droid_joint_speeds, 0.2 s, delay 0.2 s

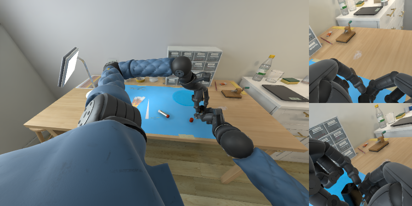R joints 83 -14 -87 79 -154 41 -59, 469 353 122, -22 84 -50, 97 23 -3, 23, tips 16 28 123, 25 67 125, 6 67 125, -13 42 56. L joints -32 86 57 135 73 -72 76, 470 363 158, 5 -36 -93, -90 -42 11, 24, tips 17 -18 123, 26 -75 125, 6 -44 74, -13 -40 66. Torso joints 201. Camera 152 84 472, 24 74 -62, 95 -31 0

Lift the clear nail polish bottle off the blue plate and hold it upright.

[-0.02, -0.03, -0.01, -0.01, -0.14, 0.14, 0.07, 0.91, 0.000, 0.000, 0.000, 0.000, 0.000, 0.000, 0.000, 0.000, 0.000, 0.000, 0.000, 0.000, 0.02, 0.15, -0.10, -0.02, -0.09, 0.17, -0.97, 0.75, 0.000, 0.000, 0.000, 0.000, 0.000, 0.000, 0.000, 0.000, 0.000, 0.000, 0.000, 0.000, 0.000]
